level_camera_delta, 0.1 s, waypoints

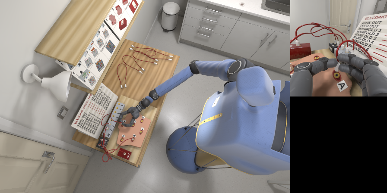R -205 1527 384, -76 21 -61, -63 -1 78, 0, tips 0 -14 159, 15 6 160, -15 11 161. Base. Camera 2438, 0 93 38, 100 0 0

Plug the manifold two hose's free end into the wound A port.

R504502505500500500499t500513492i500492494m500487493 B500500500
